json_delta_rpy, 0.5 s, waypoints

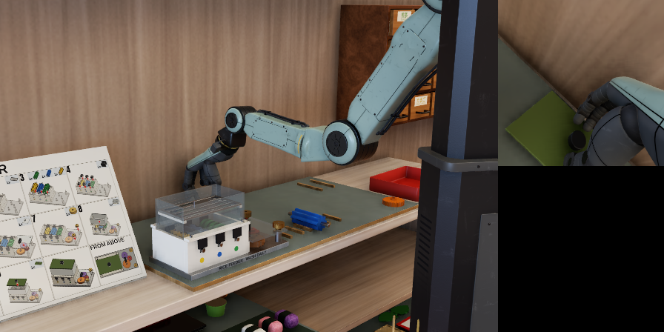R 624 417 49, -1 -3 -100, 73 68 -3, 45, tips 19 24 149, 31 88 150, 8 88 150, -13 48 79. Base. Camera -1117 628 579, 95 -18 -24, -19 -98 1

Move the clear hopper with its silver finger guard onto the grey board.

{"arm": {"position": {"x": 0.1, "y": 0.2, "z": 34.5}, "thumb": {"thumb_x": 0.2, "thumb_y": -0.6, "thumb_z": 0.0}, "index": {"index_x": 0.0, "index_y": 0.1, "index_z": 0.0}, "middle": {"middle_x": 0.0, "middle_y": 0.1, "middle_z": 0.0}, "ring": {"ring_x": 0.0, "ring_y": -0.1, "ring_z": 0.3}}, "base": {"forward": -0.1, "left": 0.0, "turn_left": 0.0}}
